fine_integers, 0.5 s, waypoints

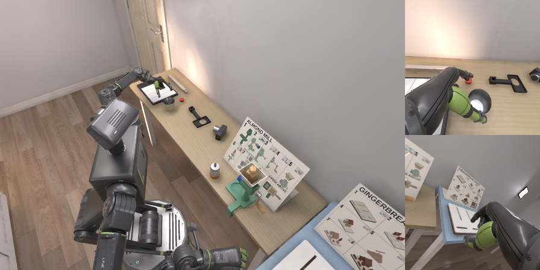R 459 -412 244, 47 -1 -88, 88 -1 48, 22, tips 15 21 124, 15 73 126, 6 43 74, -10 41 66, -22 39 60. L 174 703 143, 43 -51 -74, -73 -68 4, 96, tips 15 9 124, 24 -103 125, 6 -103 125, -10 -40 66, -22 -39 59. Base. Camera 313 -629 1166, 6 66 -75, 100 -9 0
45879,-41199,24385,19527,19305,4831,2163,1502,2135,12390,1541,7272,12561,612,4325,7403,-1011,4062,6647,-2159,3897,5969,17421,70340,14269,24482,-10474,9151,9600,1521,941,12366,2358,-10330,12515,648,-10293,12495,-1004,-4000,6630,-2165,-3865,5930,0,0,0

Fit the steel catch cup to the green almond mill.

45926,-41249,24336,19540,19339,4859,2166,1495,2145,12390,1519,7159,12560,609,4341,7459,-1013,4063,6646,-2137,3919,5889,15349,72511,13490,25101,-10427,9185,9600,1506,933,12415,2354,-10328,12527,645,-10311,12493,-1005,-3987,6601,-2139,-3857,5928,47,-3,7
